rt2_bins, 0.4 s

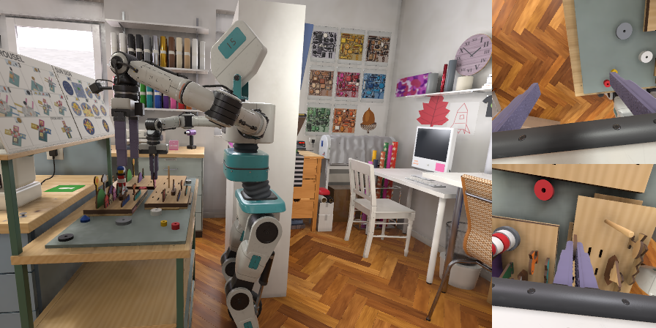R 474 -124 109, 0 0 -100, -100 2 0, 5. L 456 420 289, 0 0 -100, 0 -100 0, 128. Base. Camera 253 1244 416, -17 -97 -17, -99 17 4

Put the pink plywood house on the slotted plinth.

0 84 181 127 128 128 128 255 128 128 128 128 128 128 0 128 128 128
